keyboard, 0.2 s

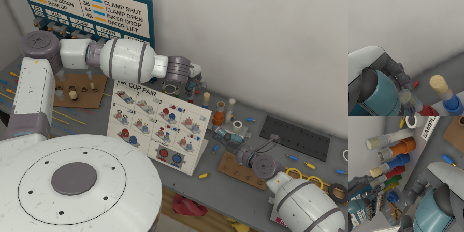R 146 870 610, -82 -26 51, 5 86 50, 11, tips 24 36 133, 26 80 136, 9 55 93. L 80 893 824, 1 100 5, -36 5 -93, 20, tips 21 -36 153, 34 -76 154, 9 -77 155. Base. Camera 1059, 0 80 61, 100 -1 0

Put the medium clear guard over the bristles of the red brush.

R> x1 L> f11 x15 thumb 0 -1 1 middle -1 2 -1
